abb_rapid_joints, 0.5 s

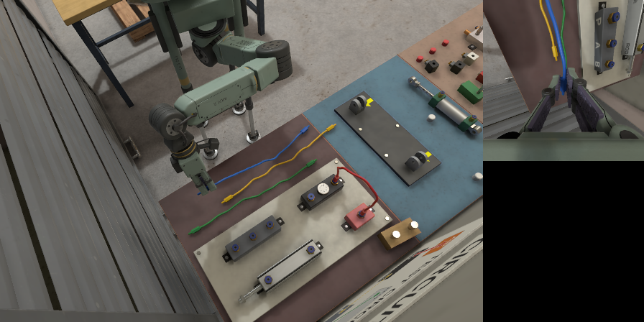R joints -28 116 76 93 83 100 -162, 749 -175 130, 33 10 -94, 94 6 34, 10. Torso joints 542. Base. Camera 1121 -121 960, -44 7 -90, 33 94 -9
MoveAbsJ [-28.3,115.6,75.7,93.4,83.5,99.7,-161.6], vmax, fine, tool0;
g_MoveTo 10.4;
Set_torso [542.1];
Set_base [0.0,0.0,0.0];

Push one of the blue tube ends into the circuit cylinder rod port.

MoveAbsJ [-25.3,122.1,72.4,93.9,98.6,108.6,-156.7], vmax, fine, tool0;
g_MoveTo 0.0;
Set_torso [541.1];
